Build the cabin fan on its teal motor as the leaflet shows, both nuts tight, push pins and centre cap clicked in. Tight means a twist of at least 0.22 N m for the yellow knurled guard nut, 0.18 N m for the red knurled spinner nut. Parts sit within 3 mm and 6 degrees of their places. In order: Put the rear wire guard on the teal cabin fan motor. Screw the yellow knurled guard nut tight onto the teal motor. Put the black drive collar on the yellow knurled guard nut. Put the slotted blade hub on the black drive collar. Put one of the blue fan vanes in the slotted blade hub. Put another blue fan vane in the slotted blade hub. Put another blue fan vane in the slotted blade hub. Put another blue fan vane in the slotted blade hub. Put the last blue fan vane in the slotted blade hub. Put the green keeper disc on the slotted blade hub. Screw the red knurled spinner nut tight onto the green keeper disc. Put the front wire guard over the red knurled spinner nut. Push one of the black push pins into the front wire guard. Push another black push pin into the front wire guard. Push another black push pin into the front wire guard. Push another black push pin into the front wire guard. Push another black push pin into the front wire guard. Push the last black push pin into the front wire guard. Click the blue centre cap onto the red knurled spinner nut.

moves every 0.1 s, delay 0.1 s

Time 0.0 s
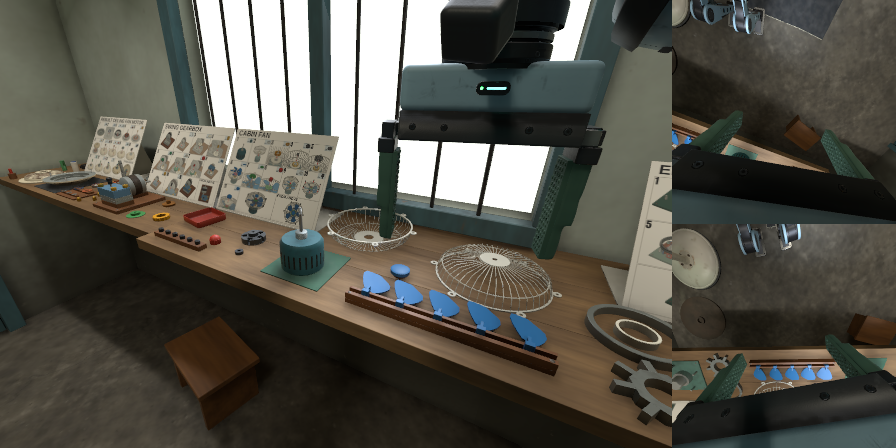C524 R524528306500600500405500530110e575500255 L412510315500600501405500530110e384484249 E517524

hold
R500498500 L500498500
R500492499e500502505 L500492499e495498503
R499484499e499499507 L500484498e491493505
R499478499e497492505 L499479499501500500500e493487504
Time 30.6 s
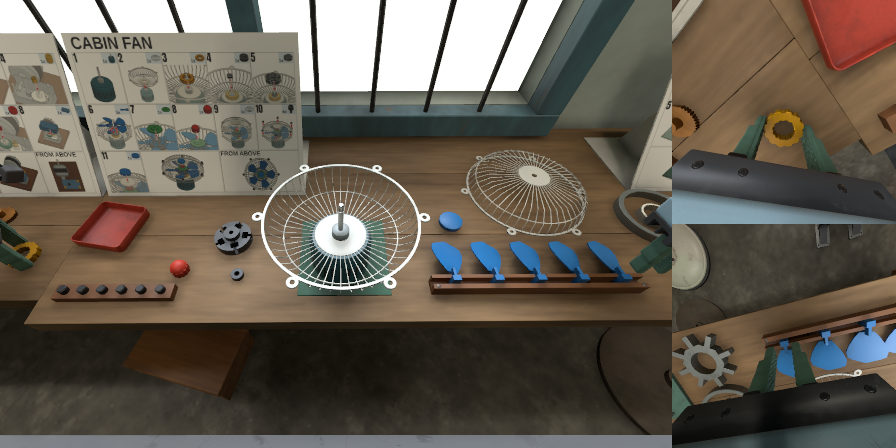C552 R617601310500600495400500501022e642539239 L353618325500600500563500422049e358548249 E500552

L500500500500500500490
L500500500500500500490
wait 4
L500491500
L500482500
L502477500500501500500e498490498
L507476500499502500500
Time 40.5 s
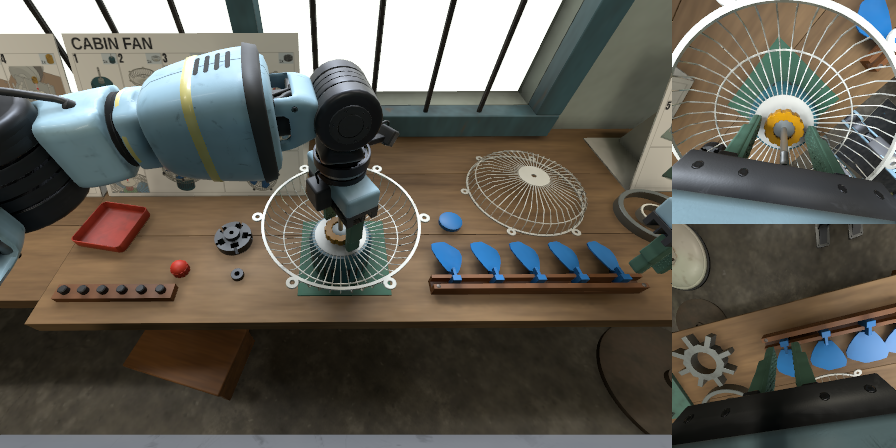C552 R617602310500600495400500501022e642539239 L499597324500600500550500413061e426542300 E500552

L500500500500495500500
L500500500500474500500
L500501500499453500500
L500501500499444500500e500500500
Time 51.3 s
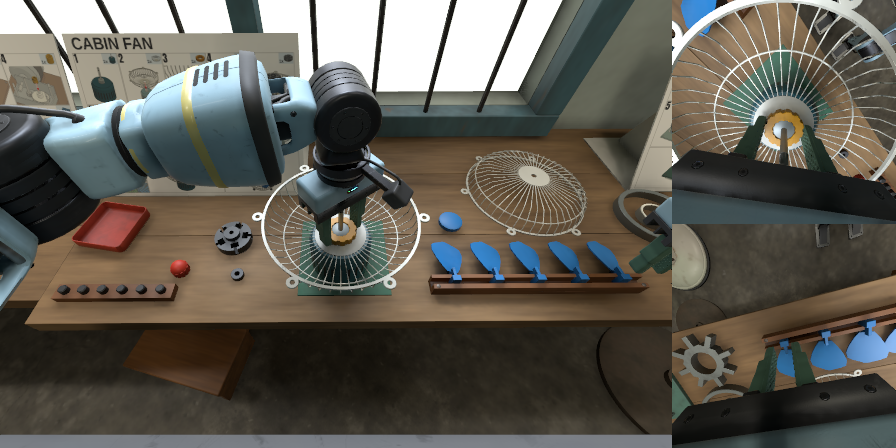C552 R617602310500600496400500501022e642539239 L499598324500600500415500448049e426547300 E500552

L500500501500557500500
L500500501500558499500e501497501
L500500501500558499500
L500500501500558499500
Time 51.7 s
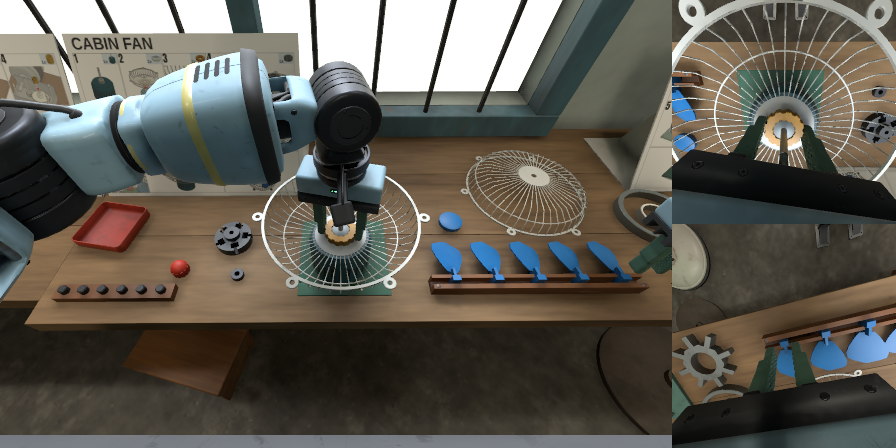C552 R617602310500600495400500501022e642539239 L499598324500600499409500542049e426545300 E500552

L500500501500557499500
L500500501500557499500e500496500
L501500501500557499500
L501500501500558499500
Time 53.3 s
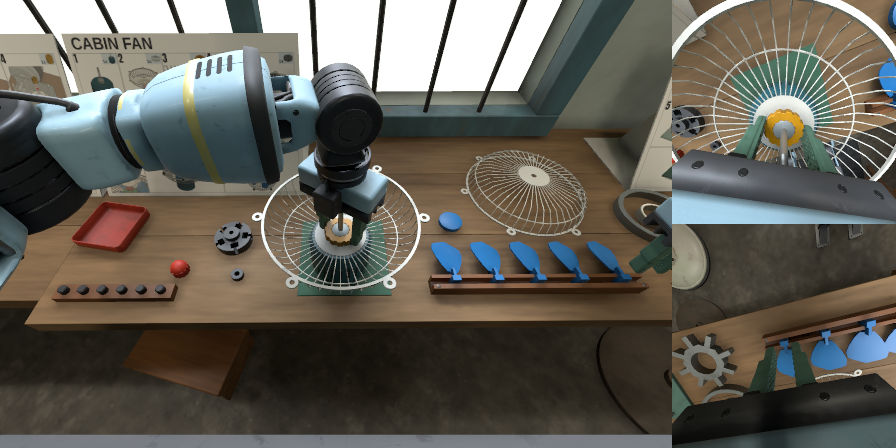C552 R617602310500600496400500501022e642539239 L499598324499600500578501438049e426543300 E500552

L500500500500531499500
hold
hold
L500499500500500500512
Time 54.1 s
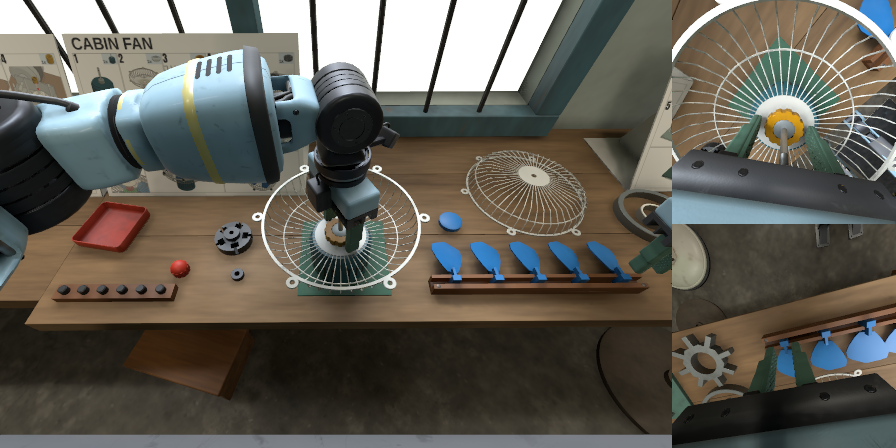C552 R617602310500600495400500501022e642539239 L499598324500600500552501414061e426543300 E500552

L500501500500451500500
L500500500500447501500
L501500500500447501500
L501500500500447500500e500499500
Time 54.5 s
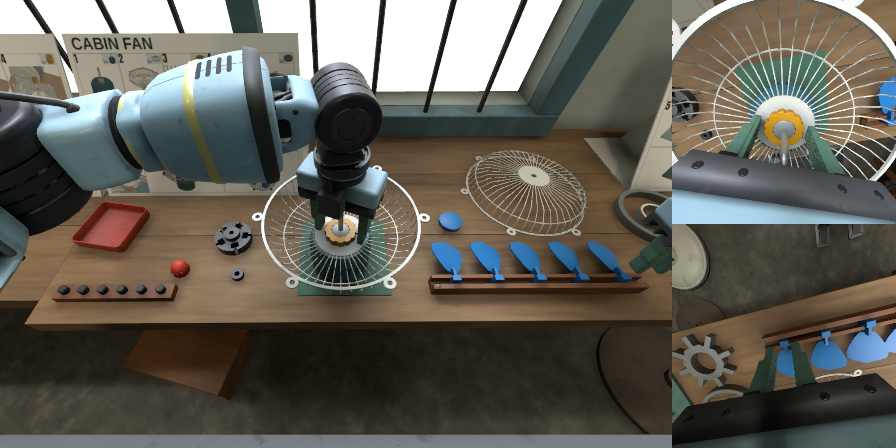C552 R617602310500600495400500501022e642539239 L499598324500600500596500471061e426544300 E500552

L500500500500447500500
L500499500500447500500
L500500500500447500500e500501500
L500500500499447500500
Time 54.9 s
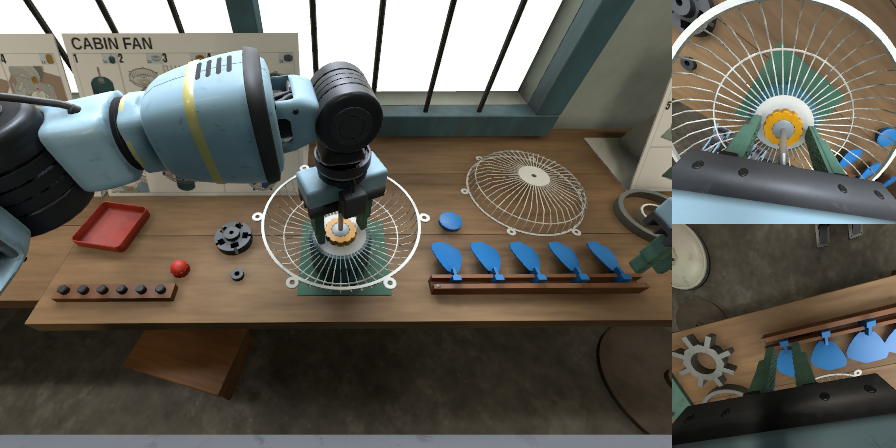C552 R617602310500600495400500501022e642539239 L499598324500600500587500550061e426544300 E500552

L500500500499447500500
L500500500500447501500e500499500
L499500500500447501500
L500500500500447500500
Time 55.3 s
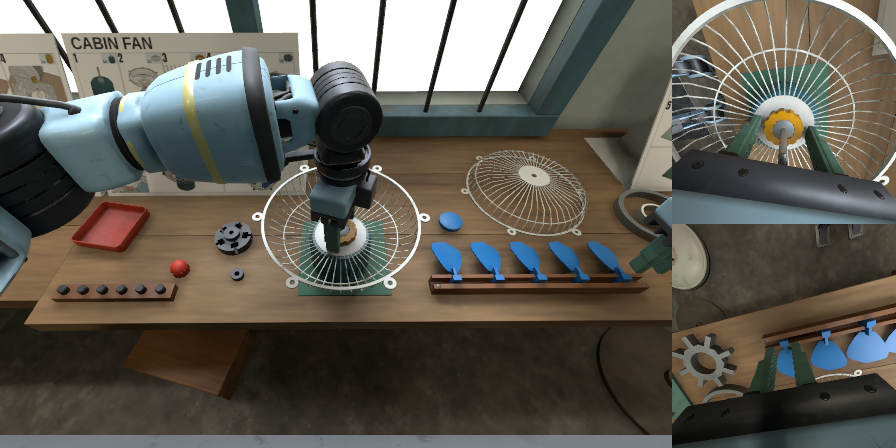C552 R617602310500600495400500501022e642539239 L499598324500600500523500597061e426544300 E500552

L500500500500447500500e500501500
L500500500499446500500
L500500500499447500500
L500501500500447500500e500500500
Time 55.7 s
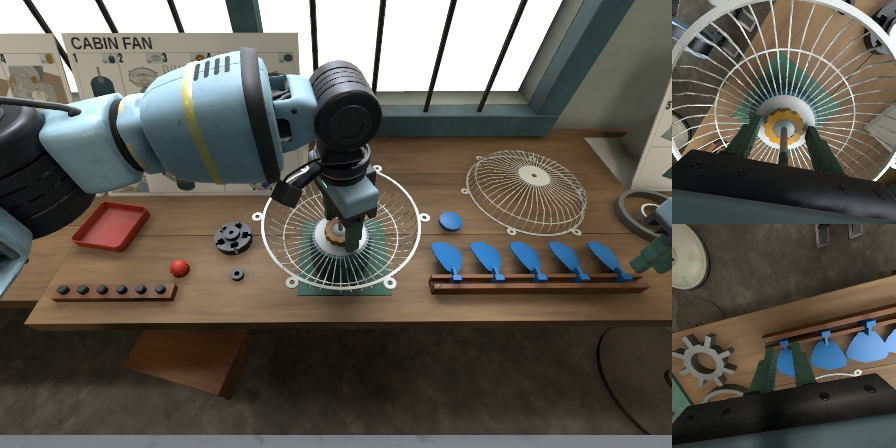C552 R617601310500600496400500501022e642539239 L499598324501600499445501583061e426545300 E500552

L500500500500461500500
L500499500500483500500
hold
L500500500
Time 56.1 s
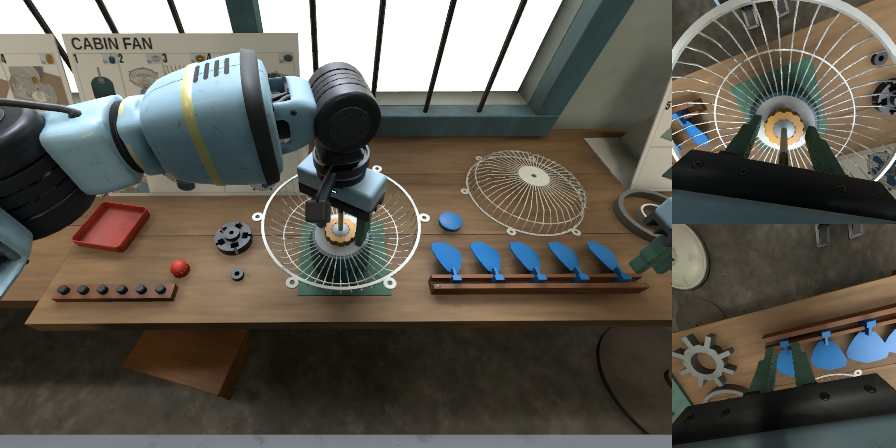C552 R617602310500600495400500501022e642539239 L499598324501600500414501551061e426545300 E500552

L500500500500500500460
L500500500500500500460
L500500500500500500460
L500500500500500500490
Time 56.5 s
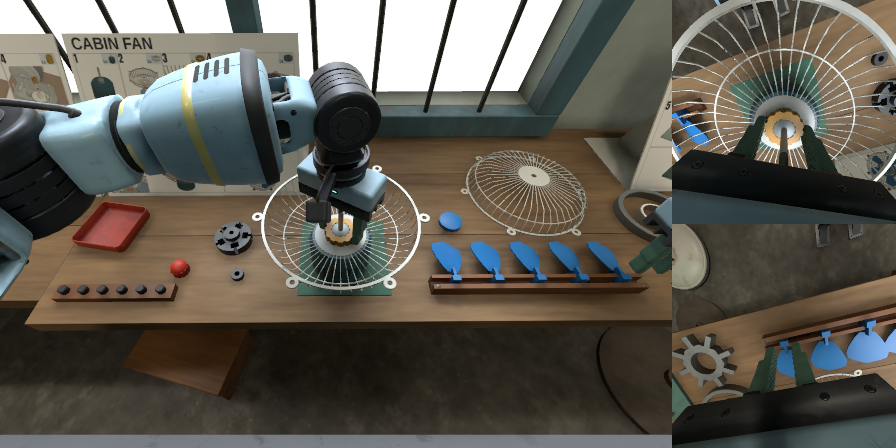C552 R617602310500600495400500501022e642539239 L499598324501600500414501551050e426545300 E500552

L500500500500500500490
L500500500500514500490
L500500500500535500500
L500500500500548500500
L500500500500551500500e500497500
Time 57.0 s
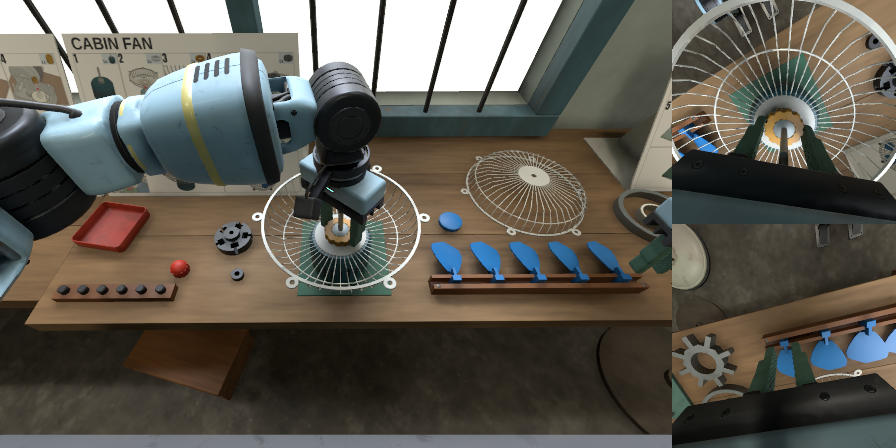C552 R617602310500600495400500501022e642539239 L499598324500600500429501571049e426545300 E500552

L500500500500552500500
L500500501500553500500
L500500501500552500500e500498500
L500500501500551499500
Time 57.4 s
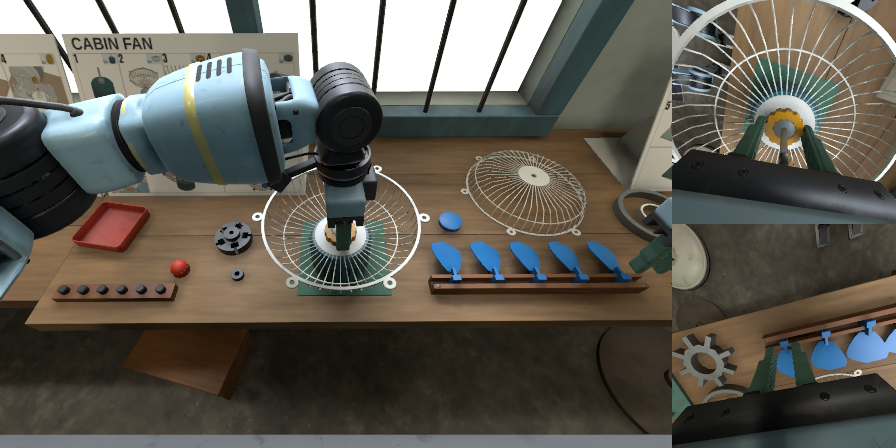C552 R617602310500600496400500501022e642539239 L499598324500600499511501599049e427544301 E500552

L500500501500552499500
L500500501500552499500e500497500
L500500501500552500500
L500500501500552500500
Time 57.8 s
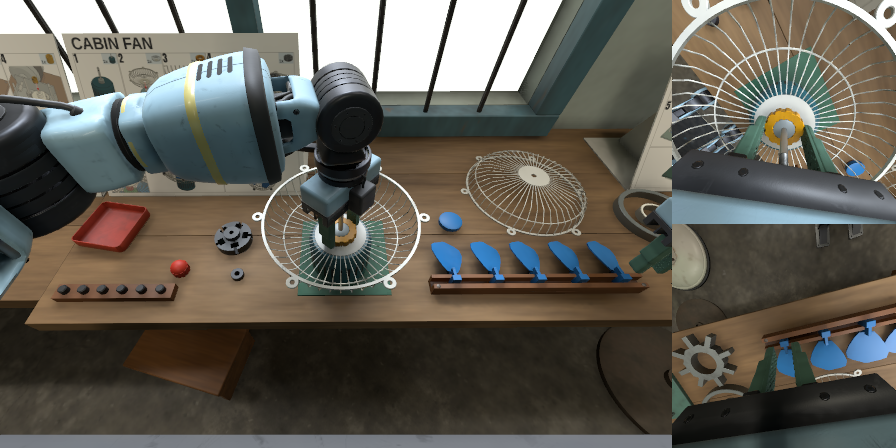C552 R617602310500600496400500501022e642539239 L499598324500600499572501570049e427544301 E500552

L500500501500552499500
L500500502500551499500e499497500
L500500502501544499500
L501500502501531499500
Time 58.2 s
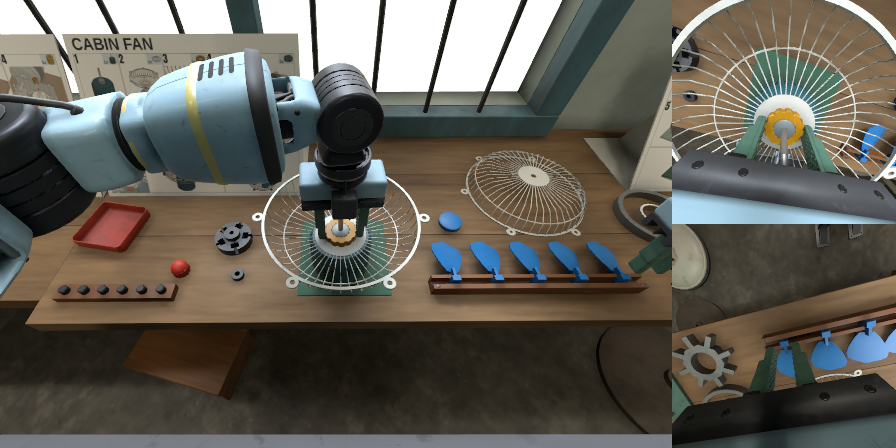C552 R617602310500600495400500501022e642539239 L499598324499600499600501498049e427544301 E500552

L501500502500520499500
L501500502500514499500
L501500501501509499500
L501500501501505499500
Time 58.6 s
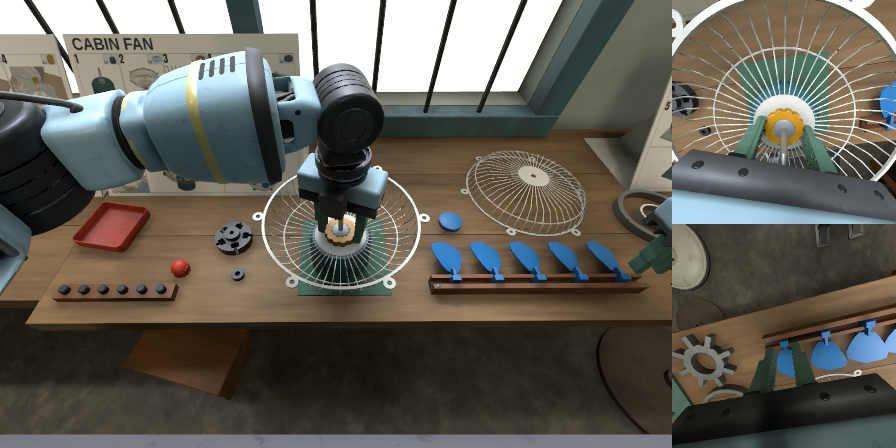C552 R617602310500600496400500501022e642539239 L499598324499600499593501464049e427544301 E500552

hold
hold
L501500501500501499517
hold
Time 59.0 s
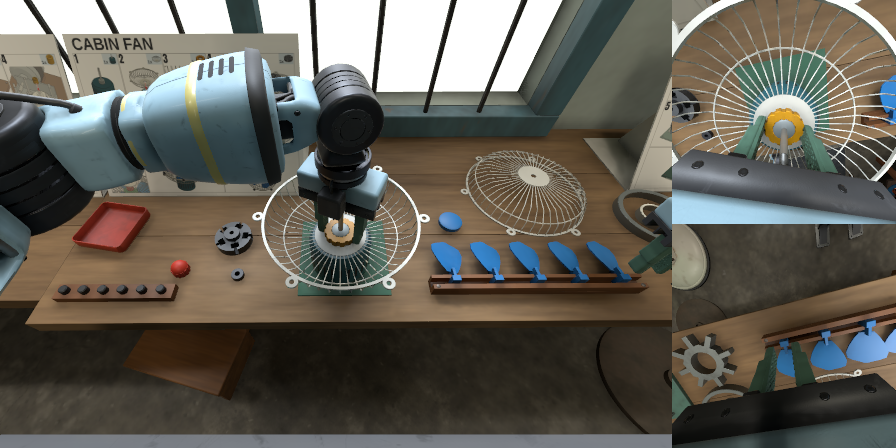C552 R617602310500600496400500501022e642539239 L499598324499600500592501461049e427544301 E500552

hold
hold
hold
hold
L500492500
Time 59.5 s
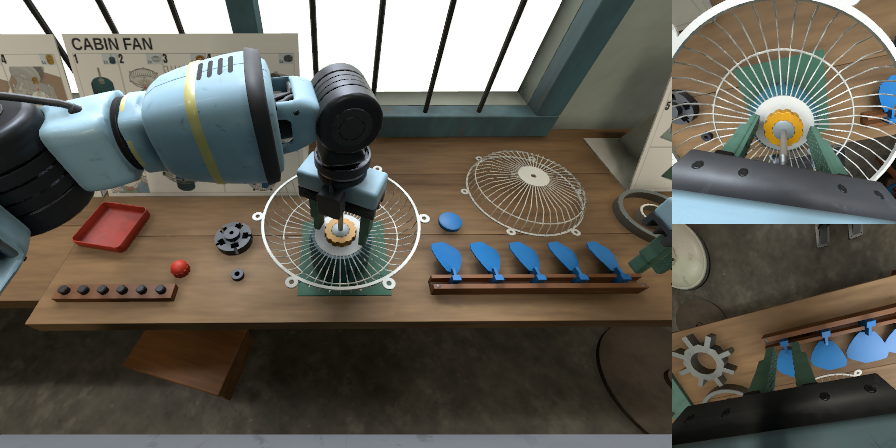C552 R617602310500600495400500501022e642539239 L499598325500600500592500460066e427544300 E500552

L500483500
L500477500
L497475500
L491468499501501500500e489481498
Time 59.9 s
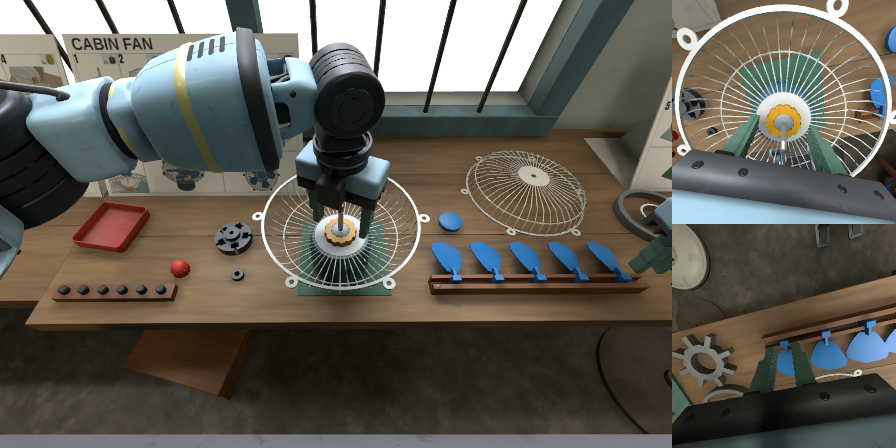C552 R617602310500600495400500501022e642539239 L499592324500600500592500460066e426541301 E500552

L482463497503501499500e479477496
L467472494505502498500
L455487491506503497500
L448501490506504496500
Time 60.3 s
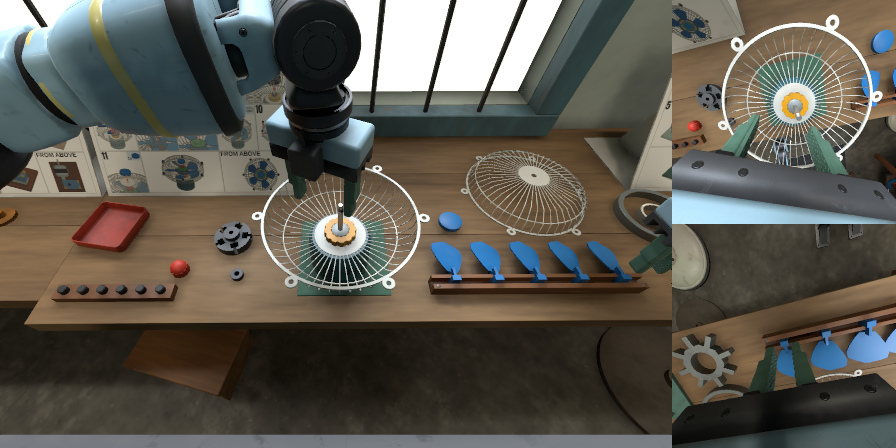C552 R617602310500600495400500501022e642539239 L491578323502600505591500458066e417533299 E500552

L446509490506504496500
L448513490506504497500e442508470
L452515490506504497500
L461523492505503497500
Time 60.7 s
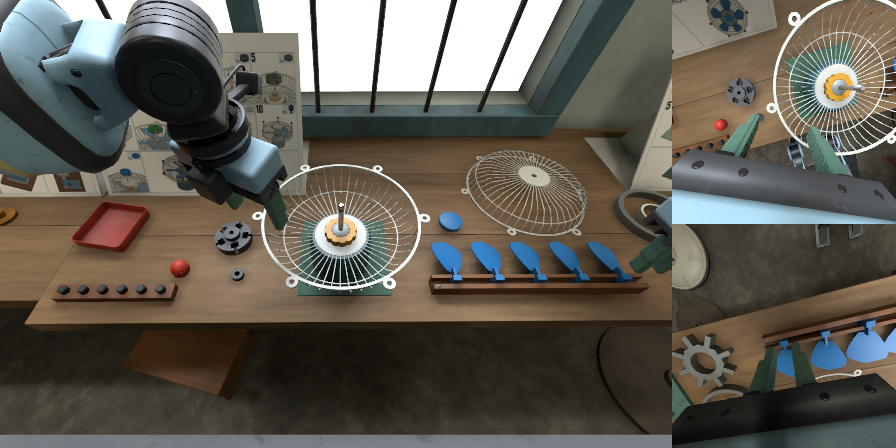C552 R617602310500600496400500501022e642539239 L465582318509598516588500452066e385538284 E500552

L472531494503502498500
L482541496502501499500
L491546498
L496538499501500499500
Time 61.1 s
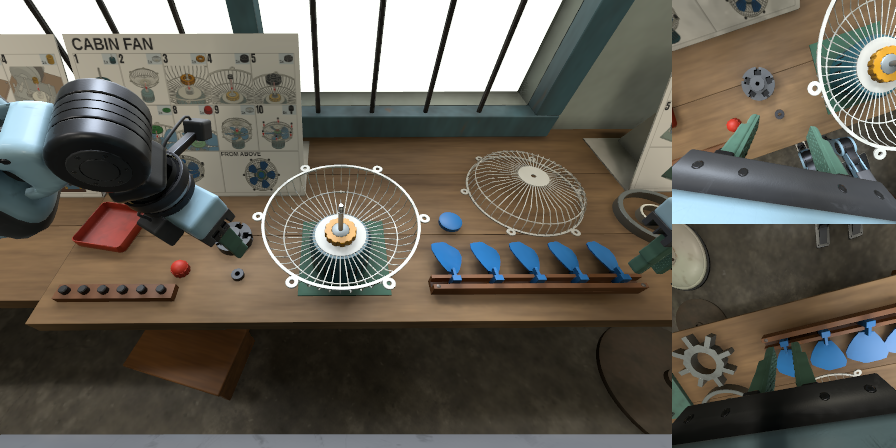C552 R617602310500600495400500501022e642539239 L454597315512597520586500450066e376547276 E500552

L497527499
L498514499
hold
hold
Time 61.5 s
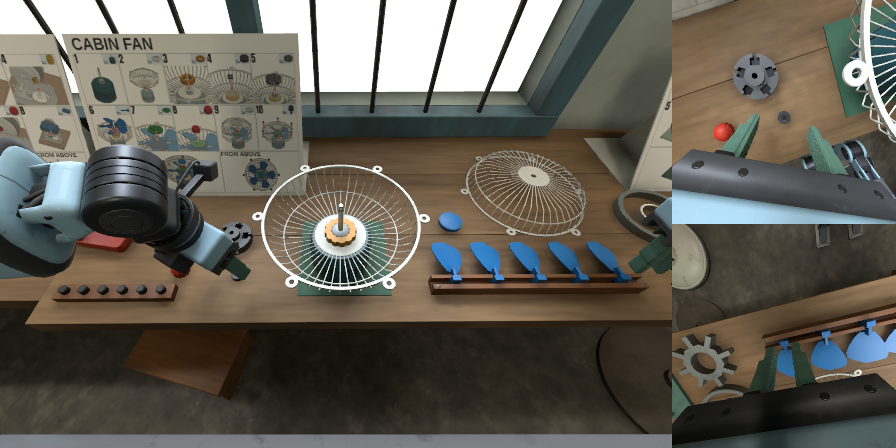C552 R617602310500600495400500501022e642539239 L453607315513597521586500450066e375551274 E500552

hold
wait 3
L502510501500500500470
L503519502
L503520502e504506503
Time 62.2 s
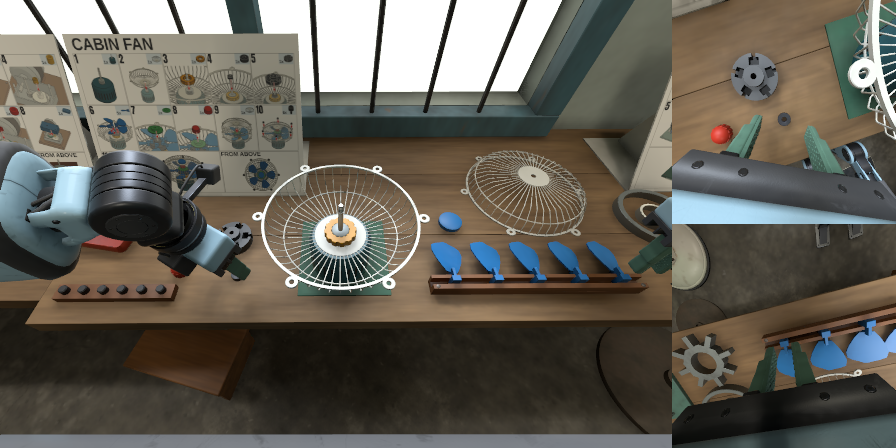C552 R617602310500600496400500501022e642539239 L453610315512597521586500450052e375551275 E500552

L503516502
L502514502
L501513502
L501508501
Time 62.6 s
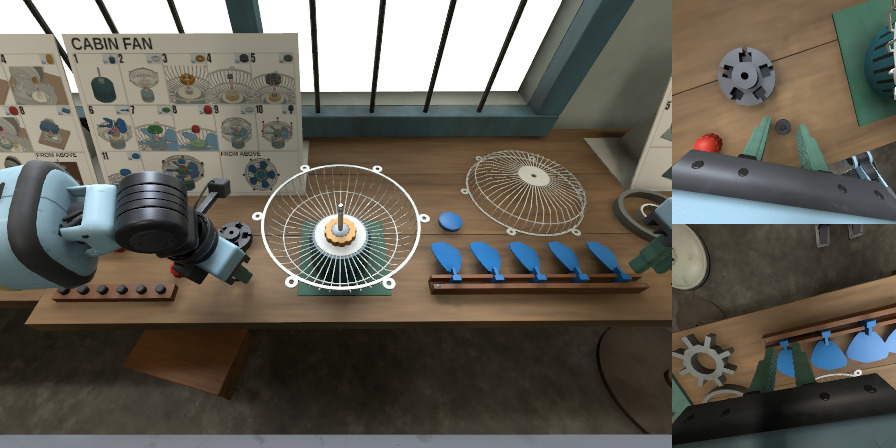C552 R617602310500600495400500501022e642539239 L454618317512597521586500450036e377555276 E500552

hold
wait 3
L500500501500500500464
hold
L500500500
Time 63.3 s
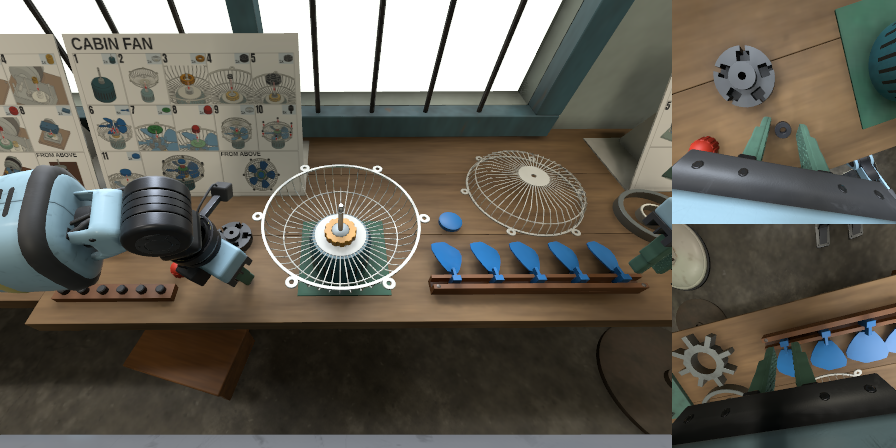C552 R617602310500600495400500501022e642539239 L454618317512597521586500450036e377555276 E500552

hold
hold
hold
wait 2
L500491500
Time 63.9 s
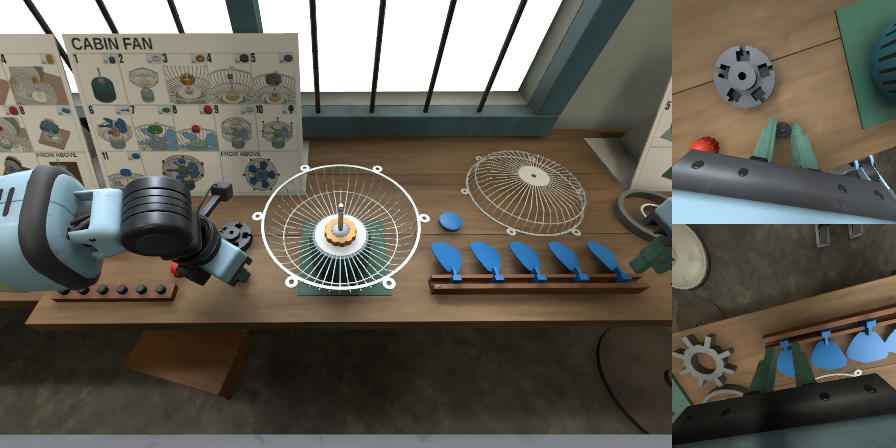C552 R617602310500600495400500501022e642539239 L454618317512597521586500450021e377555276 E500552

L500483500
L500477500
L501474501
L504462501500501500500
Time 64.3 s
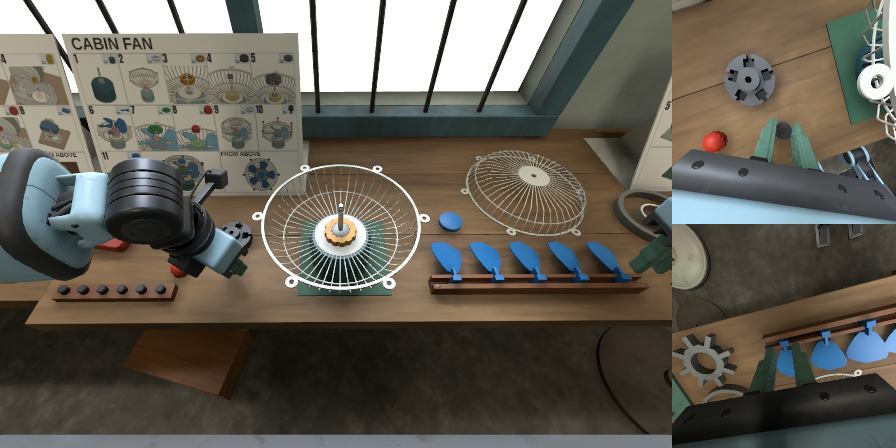C552 R617602310500600495400500501022e642539239 L454610317513597521586500450021e377553276 E500552

L509451501500503501500
L515448502499504501500e512472514
L522451504499505500500
L534461505500508500500
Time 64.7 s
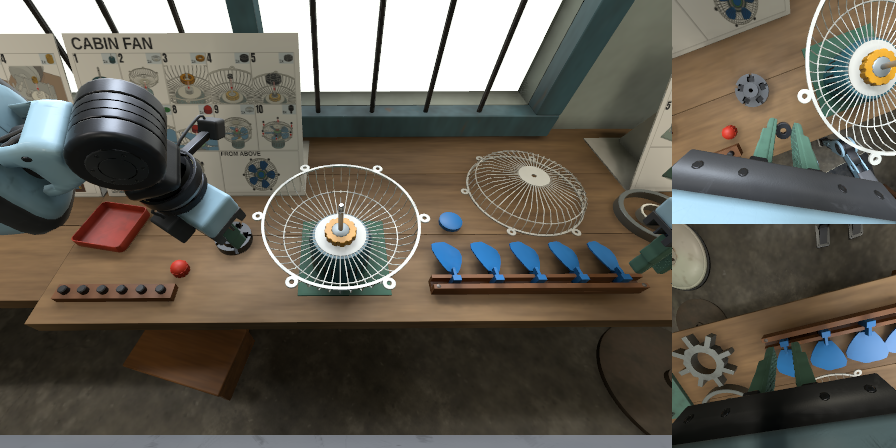C552 R617602310500600495400500501022e642539239 L459589317513597520584500446021e379543279 E500552

L545473506500511500500
L554482507500513500500
L556487507500513500500
L551489506501512500500e545492520
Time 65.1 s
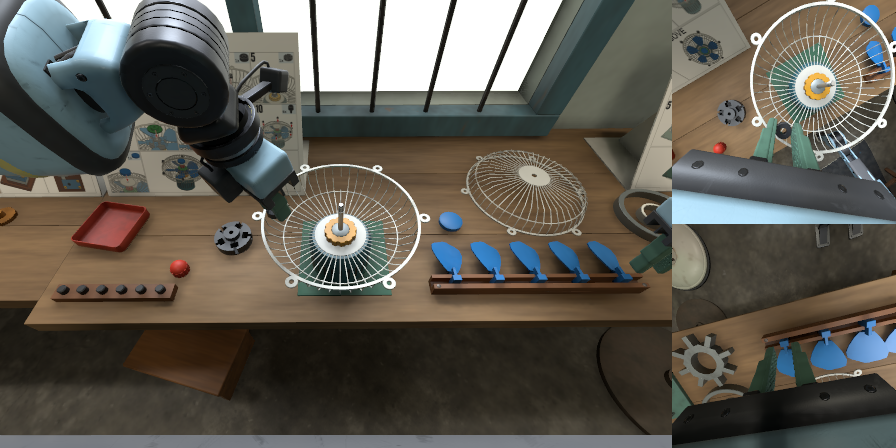C552 R617601310500600495400500501022e642539239 L480578320516597517573500432021e395537290 E500552

L541492505501510499500e535493513
L527499504500506499500
L513505502500503499500
L505505501
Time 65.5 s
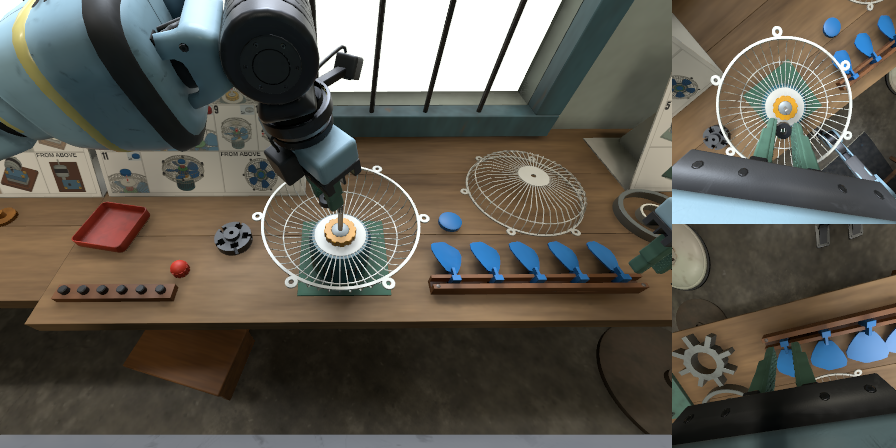C552 R617602310500600495400500501022e642539239 L496576322518597515564500423021e411534297 E500552

L501502500
hold
hold
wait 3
L505503504
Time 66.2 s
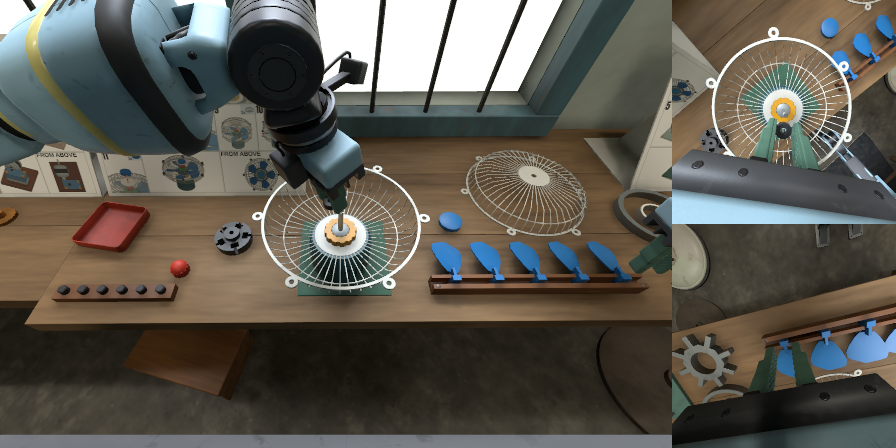C552 R617602310500600495400500501022e642539239 L496577322519597515564500423021e412535297 E500552

L510506508
L509507507
L505506504
L502506501
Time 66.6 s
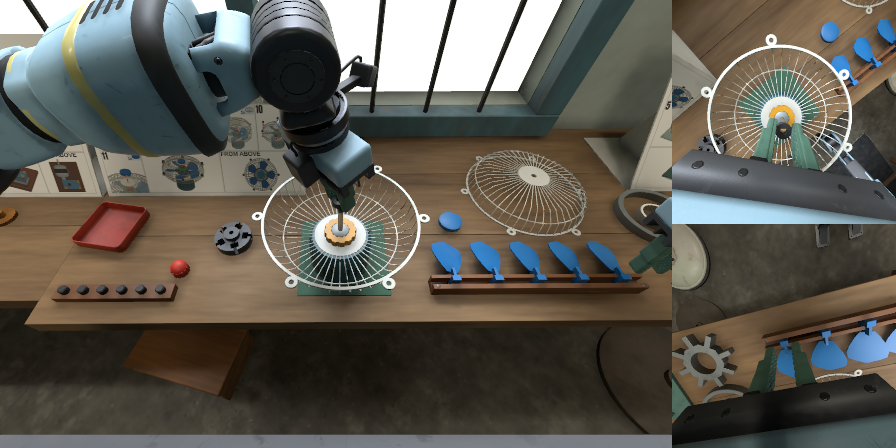C552 R617602310500600495400500501022e642539239 L500580325519597515564500423021e415537298 E500552

L500506500
L500504500
hold
hold
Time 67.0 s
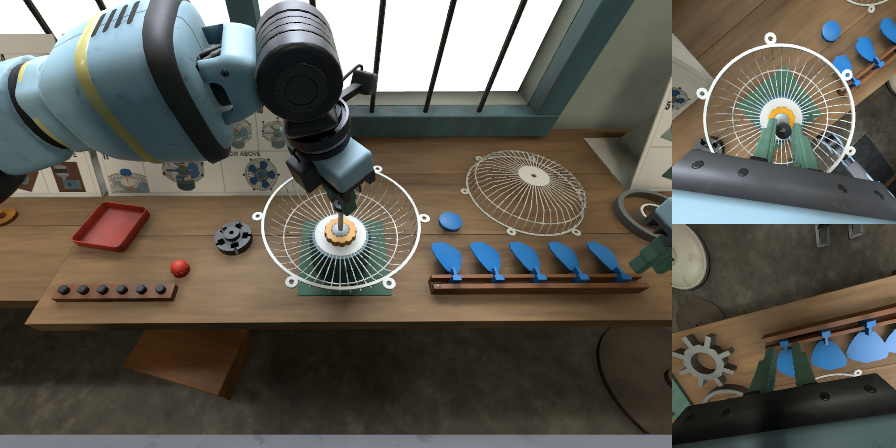C552 R617602310500600495400500501022e642539239 L500582325519597515564500423021e415538299 E500552

L500511500
L500522500
L500526500
L500524500
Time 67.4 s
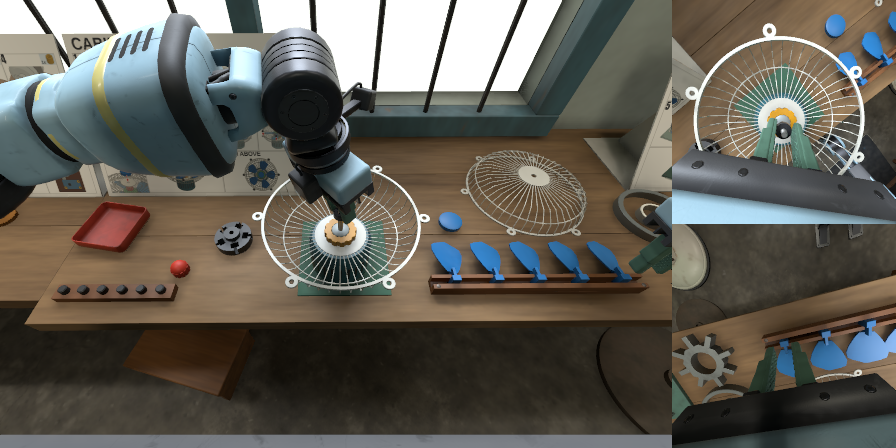C552 R617602310500600495400500501022e642539239 L500589325519597515564500423021e415542298 E500552

L500519500
L500512500
L500505500
hold
